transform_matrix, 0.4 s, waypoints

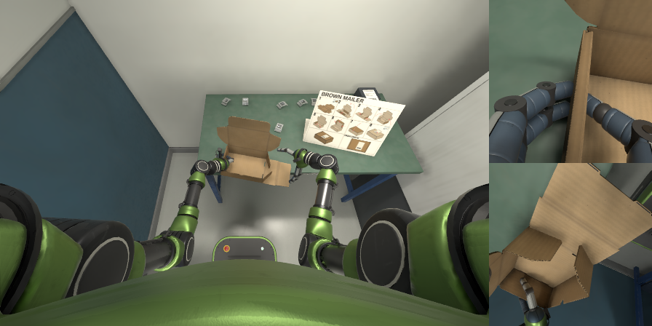R 517 -210 94, 12 49 -86, -87 -37 -33, 126, tips 0 -87 137, 12 88 137, -12 86 138. L 604 113 33, 74 -9 -67, -12 -99 -1, 3, tips 0 15 142, 12 -4 145, -12 -5 144. Base. Head 0 62. Camera 98 0 912, 47 0 -88, 0 -100 0
right matrix: 0.478 -0.870 0.119 0.517 -0.792 -0.367 0.488 -0.210 -0.381 -0.328 -0.864 0.094; gripper: 0.126; thumb: 0.000 -0.087 0.137; index: 0.012 0.088 0.137; middle: -0.012 0.086 0.138
left matrix: 0.663 -0.121 0.739 0.604 -0.085 -0.993 -0.086 0.113 0.744 -0.006 -0.668 0.033; gripper: 0.003; thumb: 0.000 0.015 0.142; index: 0.012 -0.004 0.145; middle: -0.012 -0.005 0.144
base: 0.000 0.000 0.000
head: 0.001 1.082

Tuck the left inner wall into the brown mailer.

right matrix: 0.664 -0.736 0.133 0.518 -0.737 -0.613 0.285 -0.220 -0.128 -0.288 -0.949 0.118; thumb: 0.000 -0.083 0.141; index: 0.012 0.084 0.141; middle: -0.012 0.082 0.142
left matrix: 0.663 -0.121 0.739 0.604 -0.083 -0.993 -0.088 0.113 0.744 -0.003 -0.668 0.033; gripper: 0.000; thumb: 0.000 -0.005 0.132; index: 0.012 0.014 0.135; middle: -0.012 0.014 0.133
